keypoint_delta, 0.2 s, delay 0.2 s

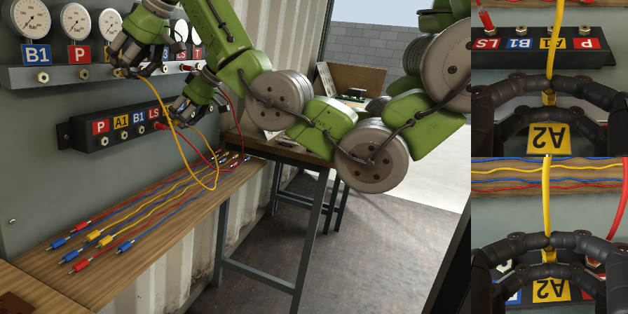R -130 241 844, -49 85 18, -42 -4 -91, 0, tips 18 -6 130, 18 7 130, -18 5 131, -18 -5 131. L -222 100 699, -44 87 24, -47 0 -88, 0, tips 18 7 130, 18 -6 131, -18 -5 131, -18 5 131. Base. Camera 452, 4 36 93, 100 -10 0

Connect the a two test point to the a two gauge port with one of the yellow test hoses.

R493500505499500499499500499t500510493i500484490m500483488r500516489 L494502504497500499497500499t500490493i500516489m500517489r500483488 B500500500
